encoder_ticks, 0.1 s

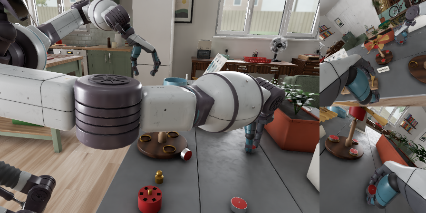R joints 122 26 -89 53 104 -53 -27, 1016 -129 25, 0 0 -100, 67 74 0, 30, tips 22 32 153, 33 82 154, 9 82 154. L joints -7 123 59 131 78 -72 78, 640 198 234, 0 0 -100, -100 -8 0, 52, tips 21 -21 153, 34 -94 155, 9 -94 155. Torso joints 277. Base. Camera 587 -752 406, 13 93 -34, 99 -12 3
3438,2349,1030,2648,3232,1449,1739,30,22,32,153,33,82,154,9,82,154,1971,3449,2714,3536,2936,1232,2941,52,21,-21,153,34,-94,155,9,-94,155,277,0,0,2048

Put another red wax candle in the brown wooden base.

3446,2357,1036,2665,3235,1435,1733,15,23,43,151,32,77,153,8,77,152,1971,3449,2714,3536,2936,1232,2941,52,21,-22,153,34,-94,155,9,-94,155,277,0,0,2048
